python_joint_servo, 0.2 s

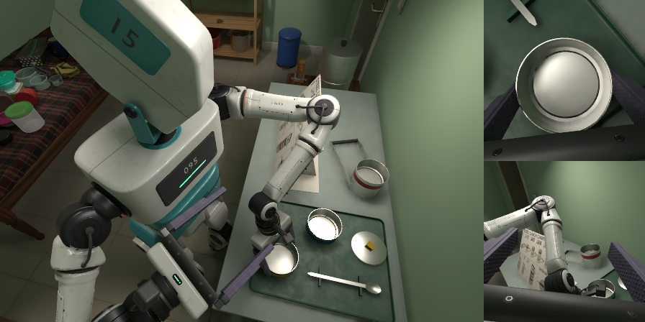R joints 34 48 -2 136 112 -57 -173, 345 -63 1274, 20 98 -7, 91 -21 -35, 128. L joints 98 19 -119 119 -119 65 98, 410 44 872, 33 -6 -94, -19 -98 0, 115. Torso joints 397. Base. Camera 470 -227 1732, -36 49 -79, 83 56 -3
right.servo_j([0.600, 0.832, -0.031, 2.375, 1.954, -0.998, -3.011])
right.gripper.move(0.128)
left.servo_j([1.706, 0.334, -2.076, 2.074, -2.070, 1.130, 1.717])
left.gripper.move(0.115)
torso.move(0.397)
base.move(0.000, 0.000, 0.000)

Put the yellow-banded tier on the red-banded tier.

right.servo_j([0.601, 0.832, -0.032, 2.376, 1.954, -0.998, -3.010])
left.servo_j([1.765, 0.384, -2.051, 2.113, -2.006, 1.144, 1.685])
left.gripper.move(0.105)
